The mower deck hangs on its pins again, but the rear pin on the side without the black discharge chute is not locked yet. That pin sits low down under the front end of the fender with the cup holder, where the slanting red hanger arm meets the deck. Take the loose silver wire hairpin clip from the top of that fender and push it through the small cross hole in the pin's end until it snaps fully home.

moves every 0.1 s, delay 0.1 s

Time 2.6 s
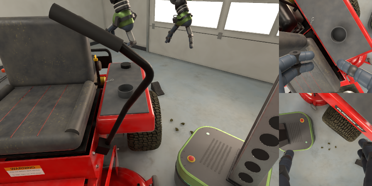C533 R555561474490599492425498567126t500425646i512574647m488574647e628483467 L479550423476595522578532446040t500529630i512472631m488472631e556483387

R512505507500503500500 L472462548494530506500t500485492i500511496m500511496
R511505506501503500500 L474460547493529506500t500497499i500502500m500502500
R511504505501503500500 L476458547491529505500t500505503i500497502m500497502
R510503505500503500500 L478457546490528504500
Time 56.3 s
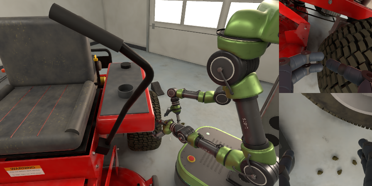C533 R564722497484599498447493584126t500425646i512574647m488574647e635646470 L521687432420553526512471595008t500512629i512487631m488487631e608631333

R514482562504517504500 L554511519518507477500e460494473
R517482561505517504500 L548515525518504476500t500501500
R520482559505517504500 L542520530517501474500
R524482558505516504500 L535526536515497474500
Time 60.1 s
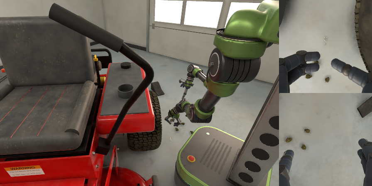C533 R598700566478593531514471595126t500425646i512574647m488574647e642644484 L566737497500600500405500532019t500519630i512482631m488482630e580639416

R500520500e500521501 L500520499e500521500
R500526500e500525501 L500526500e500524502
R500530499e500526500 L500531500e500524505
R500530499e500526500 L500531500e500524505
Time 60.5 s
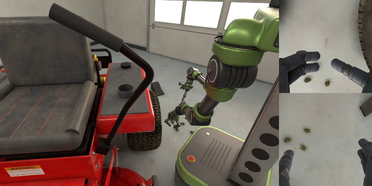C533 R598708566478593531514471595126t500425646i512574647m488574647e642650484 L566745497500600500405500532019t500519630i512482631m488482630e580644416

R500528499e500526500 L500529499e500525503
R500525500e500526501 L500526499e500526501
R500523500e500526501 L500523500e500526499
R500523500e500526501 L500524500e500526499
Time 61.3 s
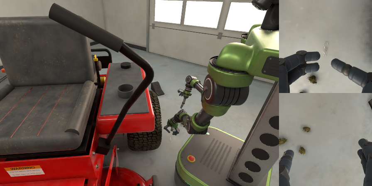C533 R598727566478593531514471595126t500425646i512574647m488574647e642668484 L566764497500600500405500532019t500519630i512482631m488482630e581662417

R500524499e500526500 L500525500e500526500
R500524500e500526501 L500525500e500526500
R500523500e500526501 L500522500e500527498
R500517500e500524501 L500517500e500527495
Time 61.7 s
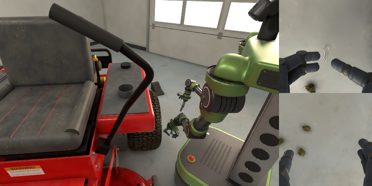C533 R598735566478593531514471595126t500425646i512574647m488574647e642677484 L566772497500600500405500532019t500519630i512482631m488482630e580671417

R500509500e500516500 L500510500e500519495
hold
L500500500
hold
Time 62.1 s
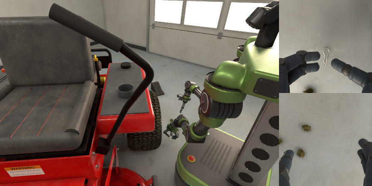C533 R598739566478593531514471595126t500425646i512574647m488574647e642684484 L566776497500600500405500532019t500519630i512482631m488482630e580678416

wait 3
L500501501
L500503501
L500505502
L500506502
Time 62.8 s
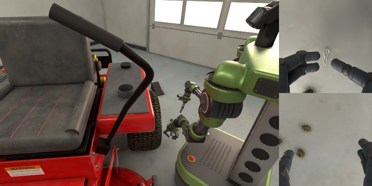C533 R598739566478593531514471595126t500425646i512574647m488574647e642683484 L566777497500600500405500532019t500519630i512482631m488482630e580678416

L500506501
L500506501
L500506501
L499506501500501500500
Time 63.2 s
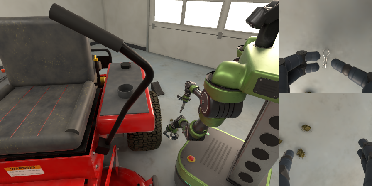C533 R598739566478593531514471595126t500425646i512574647m488574647e642683484 L566779497500600500405500532019t500519630i512482631m488482630e581677419

L499507501
L500507501
L500506500
L500506500
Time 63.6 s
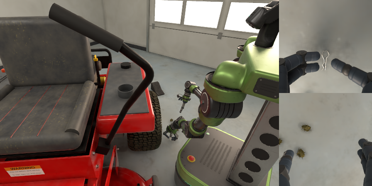C533 R598739566478593531514471595126t500425646i512574647m488574647e642683484 L566782498500600500406500533019t500519630i512482631m488482630e581675422

L500506499
L500506500
L500506500
L500507500
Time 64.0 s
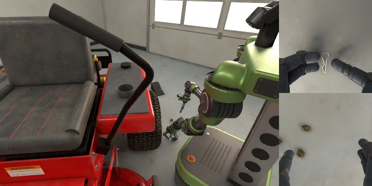C533 R598739566478593531514471595126t500425646i512574647m488574647e642683484 L566784498500600500406500533019t500519630i512482631m488482630e581673426

L500506501
L500499499
Lt500502502
hold
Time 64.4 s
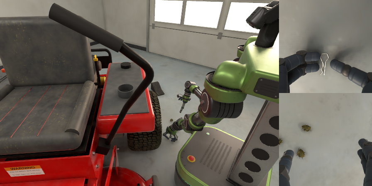C533 R598739566478593531514471595126t500425646i512574647m488574647e642683484 L566785498499600500406499533018t500517628i512482630m488482630e581670430

Lt500502501
Lt500502501
L500499500
Lt500497500i500504500m500504500
L501500500t500495500i500505500m500505500
L501501500
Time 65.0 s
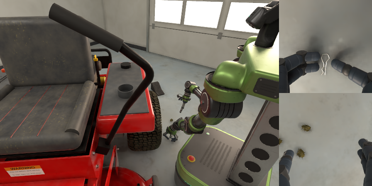C533 R598739566478593531514471595126t500425646i512574647m488574647e642683484 L566785498500600500406500533019t500519629i512482630m488482630e581672428

Lt500495500i500505500m500505500
Lt500495500i500505500m500505500
Li500505500m500505500
Lt500496500i500501500m500500501
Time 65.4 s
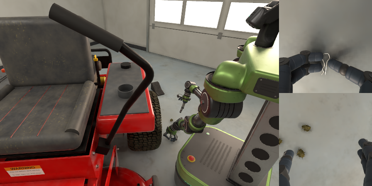C533 R598739566478593531514471595126t500425646i512574647m488574647e642683484 L566785498500600500406500533007t500513629i512488631m488488630e581671429

Lt500501500m500501499
Lt500498499i500503498m500503498
Lt500497498
hold
hold
Lt500491495i500508496m500508496
Lt500484488i500514491m500514491
Lt500477481i500520487m500520487
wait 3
L500498499
L500496499
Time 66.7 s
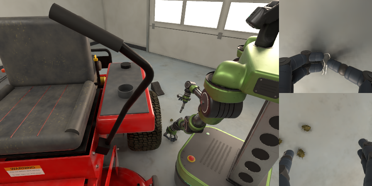C533 R598739566478593531514471595126t500425646i512574647m488574647e642683484 L566785498500600500406500533005t500511628i512489631m488489631e581671429

L500493500
L500490500
L500489500
L500488499
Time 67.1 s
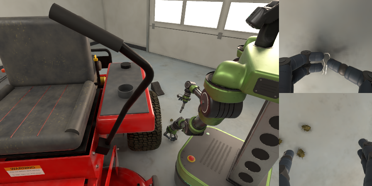C533 R598739566478593531514471595126t500425646i512574647m488574647e642683484 L566783498500600500406500533005t500511629i512489631m488489631e581673425

L500488500
L500489500
hold
hold
